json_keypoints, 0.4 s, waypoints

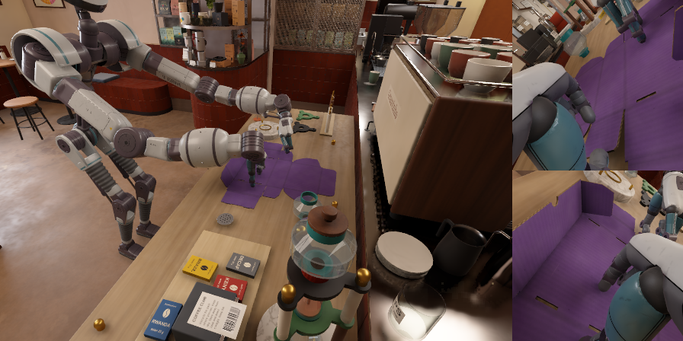R 884 -104 22, 1 1 -100, 1 100 1, 46, tips 22 12 153, 21 103 154, 8 54 91. L 970 149 21, 25 -18 -95, -29 92 -25, 23, tips 24 -27 134, 25 -88 135, 8 -54 93. Base. Camera 1145 -990 693, -23 79 -57, 96 29 1
{"right": {"points": [883.1, -104.1, 142.4, 884.0, -136.4, 22.2, 884.4, -70.6, 22.6], "thumb": [21.8, 12.4, 152.8], "index": [21.4, 103.1, 154.2], "middle": [8.5, 54.2, 91.2]}, "left": {"points": [940.2, 170.6, 135.6, 963.8, 168.5, 15.9, 976.2, 128.5, 26.9], "thumb": [23.6, -27.2, 133.8], "index": [25.3, -87.6, 134.8], "middle": [8.4, -54.4, 93.5]}, "base": [0.0, 0.0, 0.000]}

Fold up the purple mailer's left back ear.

{"right": {"points": [883.5, -105.8, 119.6, 883.2, -139.4, -0.4, 883.6, -72.2, -0.4], "thumb": [21.5, 11.5, 153.1], "index": [21.9, 104.3, 154.7], "middle": [8.5, 54.2, 90.9]}, "left": {"points": [939.2, 167.9, 154.8, 967.6, 150.7, 37.9, 977.5, 116.1, 51.7], "thumb": [24.6, -31.7, 132.0], "index": [25.0, -87.2, 134.5], "middle": [8.4, -54.5, 93.5]}, "base": [0.0, -0.1, 0.000]}
